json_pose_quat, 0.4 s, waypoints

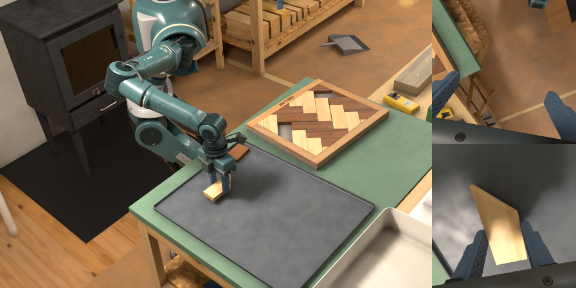R 107 -646 41, 0 -1 -100, 58 -81 1, 43. L 417 -7 300, 0 0 -100, 0 100 0, 110. Base. Camera 46 -1815 1125, 4 78 -62, 99 -12 -9
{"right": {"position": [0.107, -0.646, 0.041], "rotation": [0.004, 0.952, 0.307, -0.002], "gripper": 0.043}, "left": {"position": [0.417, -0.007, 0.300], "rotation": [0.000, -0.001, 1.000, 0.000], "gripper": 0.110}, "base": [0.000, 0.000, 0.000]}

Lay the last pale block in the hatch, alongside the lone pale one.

{"right": {"position": [0.133, -0.622, 0.084], "rotation": [0.006, 0.983, 0.186, -0.001], "gripper": 0.038}, "left": {"position": [0.417, -0.006, 0.300]}}
